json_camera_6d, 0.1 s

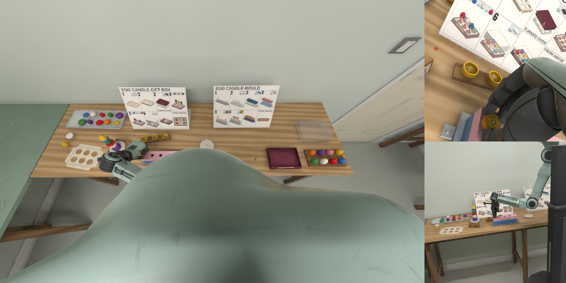R -429 77 867, -1 43 90, 21 -88 43, 17, tips 18 37 148, 30 73 149, 7 72 149, -13 52 68. Base. Camera 1714, 0 -44 -90
{"arm": {"position": [-0.429, 0.077, 0.867], "rotation": [-0.977, -0.199, 0.083, 0.215, -0.878, 0.427], "gripper": 0.017, "thumb": [0.018, 0.037, 0.148], "index": [0.030, 0.073, 0.149], "middle": [0.007, 0.072, 0.149], "ring": [-0.013, 0.052, 0.068]}, "base": [0.000, 0.000, 0.000]}

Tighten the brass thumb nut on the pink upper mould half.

{"arm": {"position": [-0.430, 0.076, 0.868], "rotation": [-0.877, -0.433, 0.209, 0.481, -0.788, 0.385], "gripper": 0.002, "thumb": [0.021, 0.055, 0.143], "index": [0.029, 0.066, 0.147], "middle": [0.007, 0.063, 0.146], "ring": [-0.013, 0.052, 0.068]}, "base": [0.000, 0.000, 0.000]}
